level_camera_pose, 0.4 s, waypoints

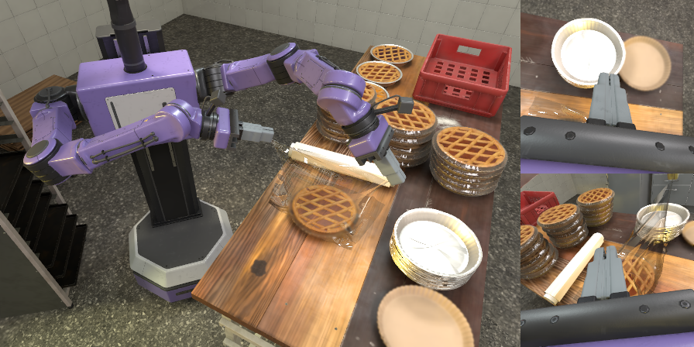R 15 520 664, 96 25 8, 9 0 -100, 2. L 274 515 518, 60 73 -33, -48 -1 -88, 0. Camera 792, 0 70 72, 100 0 0
R504630416596525508509500400002 L569629380560573467452499412000

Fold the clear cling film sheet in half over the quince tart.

R514640436594526523524500403004 L579639400563575481472500404000
